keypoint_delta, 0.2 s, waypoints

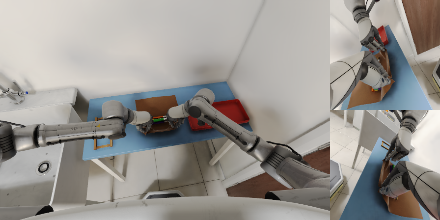R 49 704 376, 1 100 -1, -100 1 7, 0, tips 17 41 135, 18 56 136, 7 48 68, -11 47 60. L -94 704 353, 0 100 0, -93 0 -38, 0, tips 17 -39 135, 18 -54 135, 7 -49 67, -11 -47 60. Base. Head -3 56. Camera 754, 0 83 56, 100 0 0

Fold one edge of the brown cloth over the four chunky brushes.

R498492510t502518494i502484494m500500500r500500500 L498492511496500498505500502t502483494i503516493m500501501r500500500 E501500
